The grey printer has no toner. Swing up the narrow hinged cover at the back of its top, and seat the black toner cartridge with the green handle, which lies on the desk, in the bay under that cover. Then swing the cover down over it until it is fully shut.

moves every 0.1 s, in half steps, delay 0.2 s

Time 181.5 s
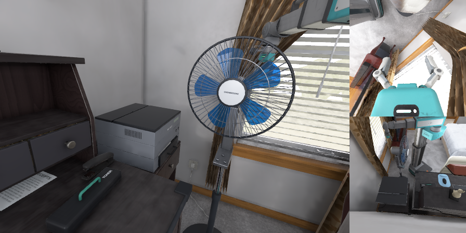C519 R608506458500600500460499592070e607457432

hold
R500494500
R500480500e500480500
R500464500e500466500
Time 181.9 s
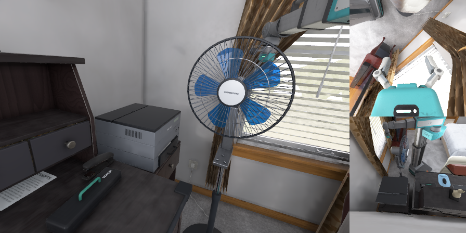C519 R608506458500600500460499592070e607457432

R498452500e500458500
R498450500e500454500
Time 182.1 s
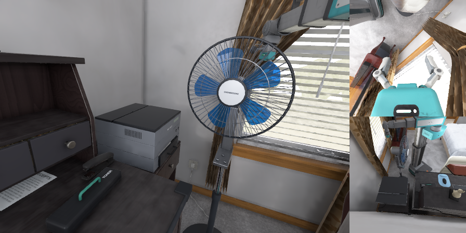C519 R608503458499600500460499592070e607455432

R500458500e500458500
R500472500e500472500
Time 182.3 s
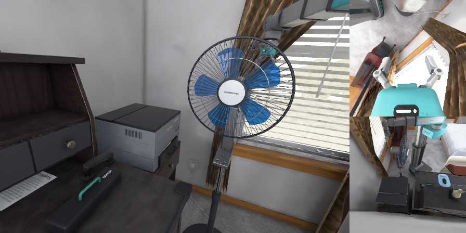C519 R608497458499600500460499592070e607448432

hold
hold
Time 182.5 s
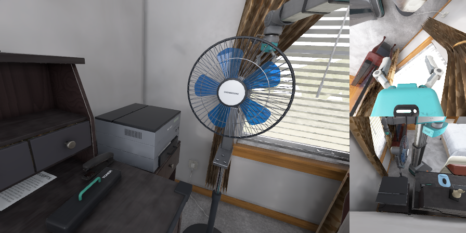C519 R608494458499600500460499592070e607446432

hold
hold
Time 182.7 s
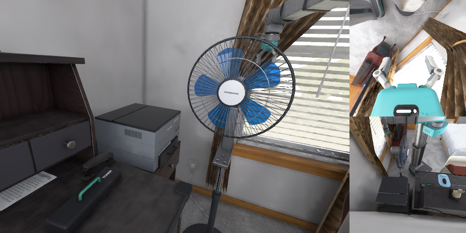C519 R608493458499600500460499592070e607445432

R482498505498502506464
R459498510493506514500
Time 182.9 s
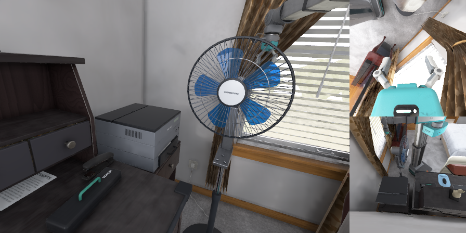C519 R608493458499600500460499592070e607445432

R435496519491508524500
R419494526488510531500
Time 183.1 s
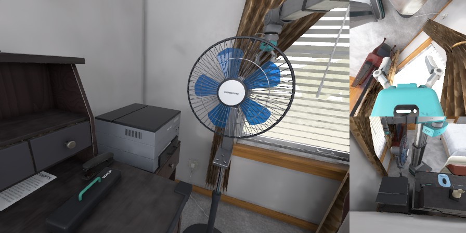C519 R605493459496600499461499592069e607445433

R408490529488512533500
R402486529488514533500
